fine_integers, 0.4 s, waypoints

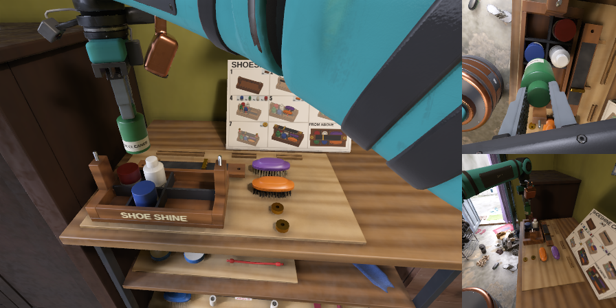R 407 704 1073, 1 0 -100, 79 62 0, 27. Camera 98 366 1245, 77 32 -55, 38 -92 -1
40706,70416,107295,13745,28186,6,2663

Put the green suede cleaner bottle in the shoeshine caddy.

37408,77054,100936,13774,28238,34,45
